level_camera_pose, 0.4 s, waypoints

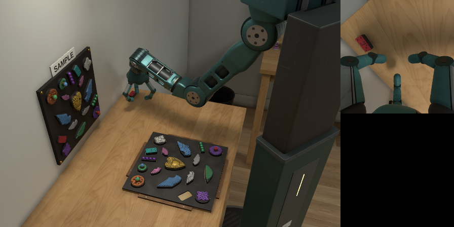R -140 853 1229, -3 100 1, 24 2 -97, 54, tips 0 -35 141, 31 18 140, -30 18 140. Base. Camera 906, 0 61 79, 100 0 0
R465713557497600501524502403054t500500500i500500500m500500500 B500500500

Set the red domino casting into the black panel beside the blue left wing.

R456716578495600502522503402054t500500499
